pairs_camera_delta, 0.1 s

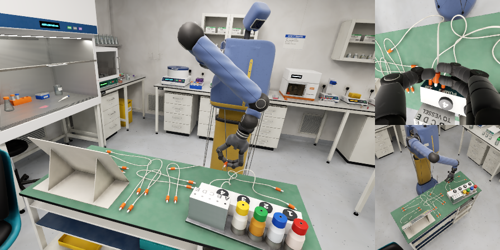R 204 200 1052, -32 83 46, 87 45 -21, 4, tips 0 -16 158, 15 8 160, -15 13 160. Base. Camera 718, 6 -92 -38

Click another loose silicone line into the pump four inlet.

position x=+22 y=+58 z=-1 rotation rx=+1.5 ry=+0.3 rz=-0.4 grip=-4 thumb thumb_x=+0 thumb_y=+15 thumb_z=-9 index index_x=+0 index_y=-13 index_z=-8 middle middle_x=+0 middle_y=-13 middle_z=-7 | base forward=+0 left=+0 turn_left=+0.0
